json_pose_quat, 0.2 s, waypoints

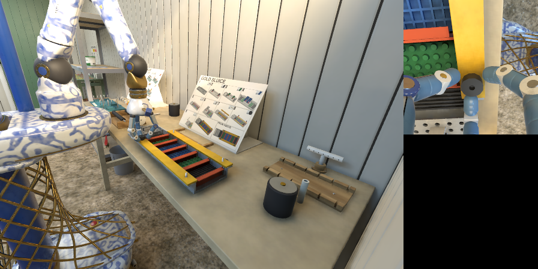R 273 -242 64, 0 -1 -100, -83 56 -1, 30, tips 0 -22 145, 21 12 147, -20 12 146. Base. Camera 27 -889 348, 60 71 -38, 77 -63 4
{"arm": {"position": [0.273, -0.242, 0.064], "rotation": [0.002, 0.471, -0.882, 0.005], "gripper": 0.030, "thumb": [0.000, -0.022, 0.145], "index": [0.021, 0.012, 0.147], "middle": [-0.020, 0.012, 0.146]}, "base": [0.000, 0.000, 0.000]}

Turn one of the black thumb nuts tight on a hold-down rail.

{"arm": {"position": [0.272, -0.242, 0.064], "rotation": [0.001, 0.553, -0.833, 0.005], "gripper": 0.032, "thumb": [0.000, -0.023, 0.146], "index": [0.022, 0.012, 0.147], "middle": [-0.021, 0.012, 0.147]}}
